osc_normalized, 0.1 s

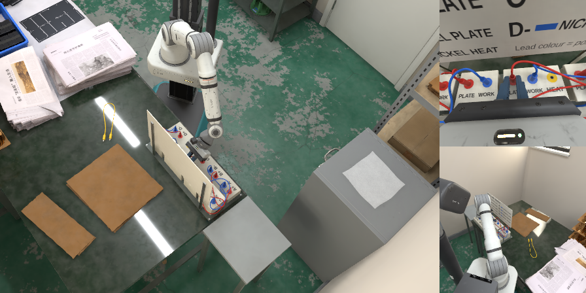R 643 242 107, 58 -41 -70, -57 -82 0, 13. Base. Camera 1522 448 1888, -50 -4 -87, -26 96 10

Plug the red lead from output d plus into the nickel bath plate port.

[0.000, 0.000, 0.000, 0.000, 0.000, 0.000, 0.55, 0.000, 0.000, 0.000]
